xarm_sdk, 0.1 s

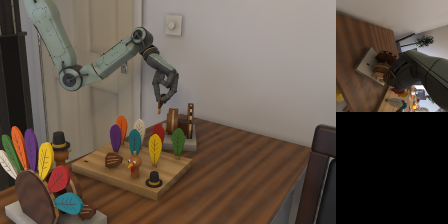R 634 -59 146, -2 -55 -84, 100 -3 0, 1, tips 19 44 148, 30 64 150, 8 63 150, -13 52 67. Camera 925 -1183 477, -22 92 -32, 97 24 4
arm.set_servo_cartesian([633.7, -58.9, 146.1, -179.7, 33.0, 88.7])
arm.set_gripper_position(5)
arm.move_thumb(19.2, 44.0, 148.3)
arm.move_index(29.8, 64.5, 149.7)
arm.move_middle(7.7, 63.0, 149.9)
arm.move_ring(-13.5, 51.7, 67.2)

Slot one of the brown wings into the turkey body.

arm.set_servo_cartesian([651.0, -30.5, 130.8, -180.1, 32.0, 96.9])
arm.set_gripper_position(0)
arm.move_thumb(19.5, 61.0, 142.3)
arm.move_index(28.3, 56.4, 146.6)
arm.move_middle(7.2, 54.0, 145.0)
arm.move_ring(-13.4, 51.8, 67.1)
